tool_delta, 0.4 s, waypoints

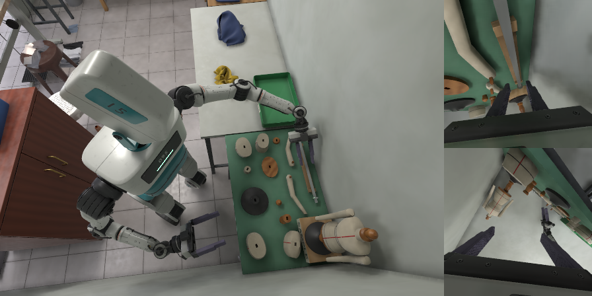R -32 983 65, 93 -18 33, -20 50 84, 128. L 408 1077 385, 22 60 -77, 97 -23 11, 44. Base. Camera 1950, -2 92 40, 100 2 0

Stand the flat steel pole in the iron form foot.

R499514502487501449500 L500500500500500500500 B500500500
